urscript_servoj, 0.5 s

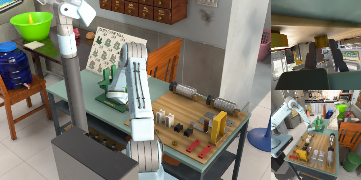R joints -44 50 16 106 -87 79 -46, 440 305 31, 47 -56 -68, 77 64 0, 25. Torso joints 545. Base. Camera -563 -518 955, 64 57 -52, 65 -76 -3
servoj([-0.7667, 0.8648, 0.2711, 1.8435, -1.5232, 1.3819, -0.8097])
rq_move(167)
set_torso([0.545])
set_base([0.000, 0.000, 0.0000])

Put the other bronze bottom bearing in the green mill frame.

servoj([-0.7694, 0.8223, 0.2743, 1.8543, -1.5180, 1.3872, -0.8383])
rq_move(255)
